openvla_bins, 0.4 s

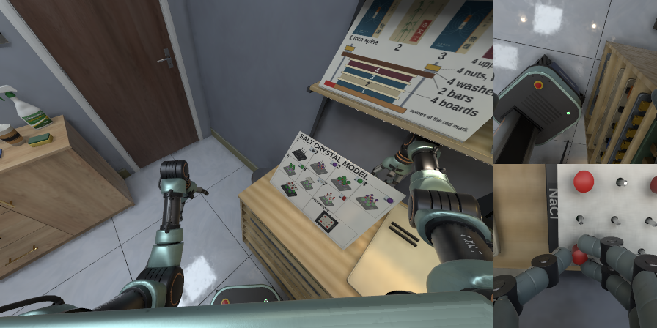R 604 78 745, 0 65 76, -72 -53 46, 5, tips 0 -11 146, 12 10 147, -12 12 147. L -232 176 713, 0 66 75, 65 -57 50, 126, tips 0 75 145, 12 -74 147, -12 -74 147. Base. Camera 1500, 0 -65 -76

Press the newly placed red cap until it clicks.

128 128 128 128 128 128 25 128 123 129 128 132 129 128 134 129 128 128 128 128 128 128 255 128 128 128 128 128 128 128 128 128 128 128 128
